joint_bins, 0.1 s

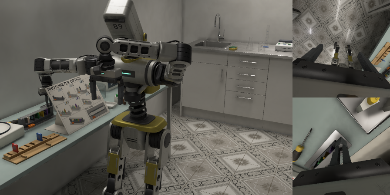R joints 84 72 119 71 84 68 161, -79 -688 891, 0 0 -100, -83 56 0, 9. L joints 124 29 -101 86 -61 98 -124, 448 126 1216, 0 0 -100, 0 -100 0, 110. Torso joints 471. Base. Camera 1479 832 1639, -84 -44 -32, -46 89 0

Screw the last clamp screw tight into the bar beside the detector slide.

130 128 127 128 127 127 86 45 128 128 128 128 128 128 128 255 128 128 128 128
